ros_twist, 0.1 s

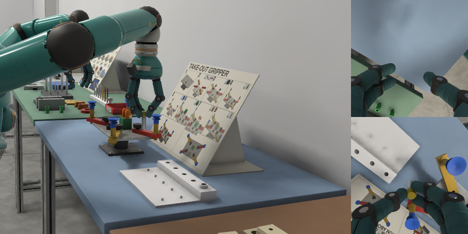R 516 -234 1005, 1 0 -100, -78 63 -1, 4, tips 0 -11 145, 12 10 147, -12 10 147. L 392 335 1005, 0 0 -100, -78 -63 0, 41, tips 0 30 145, 12 -29 146, -12 -29 146. Base. Camera 250 -1367 1217, 29 94 -19, 96 -29 5

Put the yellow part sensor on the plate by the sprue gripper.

right_twist: {linear: {x: -0.083, y: 0.215, z: 0.010}, angular: {x: 0.00, y: 0.00, z: 0.00}}
right_gripper: {position: 0.000}
right_thumb: {thumb_x: 0.000, thumb_y: 0.000, thumb_z: 0.000}
right_index: {index_x: 0.000, index_y: 0.000, index_z: 0.000}
right_middle: {middle_x: 0.000, middle_y: 0.000, middle_z: 0.000}
left_twist: {linear: {x: 0.000, y: 0.000, z: 0.000}, angular: {x: 0.00, y: 0.00, z: 0.00}}
left_gripper: {position: 0.041}
left_thumb: {thumb_x: 0.000, thumb_y: 0.000, thumb_z: 0.000}
left_index: {index_x: 0.000, index_y: 0.000, index_z: 0.000}
left_middle: {middle_x: 0.000, middle_y: 0.000, middle_z: 0.000}
cmd_vel: {linear: {x: 0.000, y: 0.000}, angular: {z: 0.00}}
